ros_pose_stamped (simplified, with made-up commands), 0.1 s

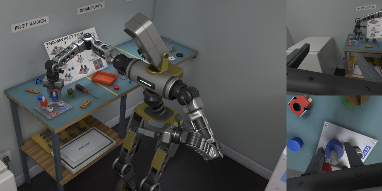R 324 -508 52, 0 0 -100, -53 85 0, 48. L 388 229 304, 28 -96 -7, -91 -25 -34, 110. Base. Camera 1215 811 1154, -66 -49 -57, -64 76 8
right_pose: {position: {x: 0.3242, y: -0.5082, z: 0.0515}, orientation: {x: 0.275, y: -0.961, z: 0.000, w: 0.001}}
right_gripper: {position: 0.0475}
left_pose: {position: {x: 0.3877, y: 0.2285, z: 0.3036}, orientation: {x: 0.503, y: -0.531, z: 0.608, w: 0.308}}
left_gripper: {position: 0.1100}
base: {forward: 0.0000, left: 0.0000, turn_left: 0.000}

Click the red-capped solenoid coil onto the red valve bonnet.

right_pose: {position: {x: 0.3224, y: -0.5092, z: 0.0741}, orientation: {x: 0.290, y: -0.957, z: 0.005, w: -0.001}}
base: {forward: -0.0003, left: 0.0000, turn_left: 0.000}
